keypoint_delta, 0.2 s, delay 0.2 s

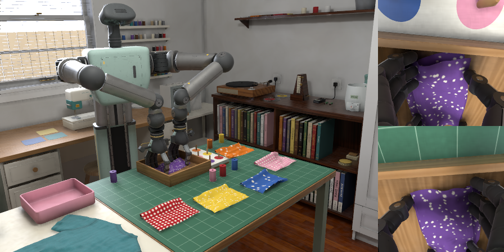R -156 598 1440, 0 100 1, -67 0 74, 80, tips 0 -50 145, 23 49 147, 0 48 147, -23 49 147. L -61 598 1541, -2 100 -2, 68 0 -73, 66, tips 0 43 145, 23 -41 147, 0 -41 146, -23 -41 147. Base. Camera 624, -1 27 96, 100 4 0

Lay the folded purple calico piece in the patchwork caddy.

R500496500504500495498500502t500500500i500500500m500502500r500500500 L500496501504499496498500503t500500500i500500500m500499501r500498501 B500500500
